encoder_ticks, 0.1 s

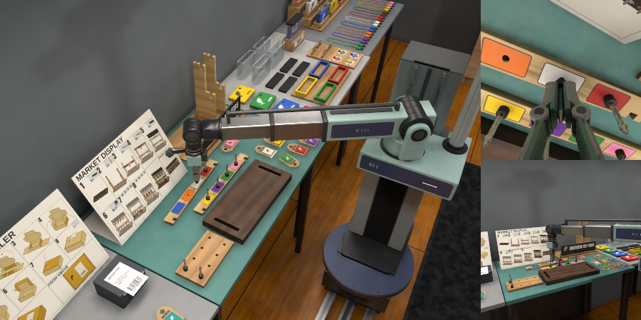R joints 59 87 160 152 0 -87 1, 447 -662 852, 0 0 -100, -86 -50 0, 6. Torso joints 626. Base. Camera 1497 107 2148, -64 -35 -68, -48 87 0
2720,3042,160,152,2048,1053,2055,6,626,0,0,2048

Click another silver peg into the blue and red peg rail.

2720,3037,161,153,2048,1058,2055,0,626,0,0,2048
